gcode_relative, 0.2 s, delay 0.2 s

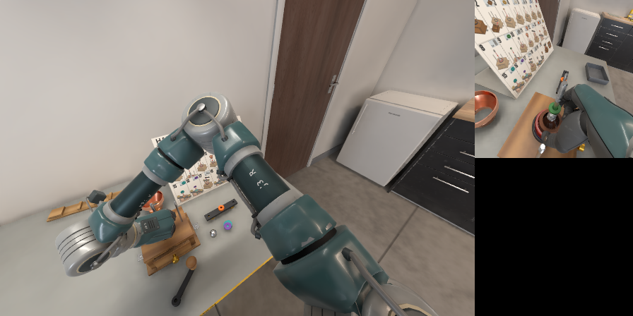R 480 -1 111, 41 0 -91, -1 -100 0, 25, tips 15 20 124, 15 75 125, 6 44 69, -10 40 61, -21 40 55. Base. Camera 126 -50 586, 66 -44 -61, -56 -83 0

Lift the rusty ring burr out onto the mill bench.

G91 G1 X-0.2 Y-0.1 Z32.6 A0.0 B0.0 C0.0 S9.8
M100 (middle) 0.0 0.1 -2.4
M100 (ring) 0.1 0.6 -1.1
M100 (little) -0.2 0.7 -1.1
